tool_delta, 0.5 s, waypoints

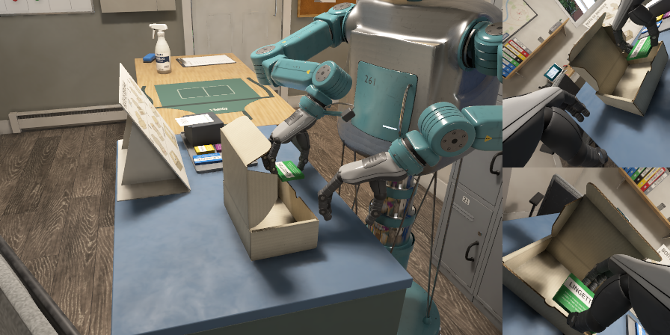R 83 450 893, 0 100 1, -96 0 -29, 50, tips 15 14 124, 21 79 125, 4 79 125. L 178 428 659, -13 99 2, 98 13 -13, 61, tips 15 -9 124, 21 -85 125, 4 -85 125. Base. Camera 1430, 0 45 89, 100 0 0

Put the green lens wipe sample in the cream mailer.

R577523519500501502485t501519497i500487498m500493499 L500500500500500500501t500500500i500500500m500501500 B500501500
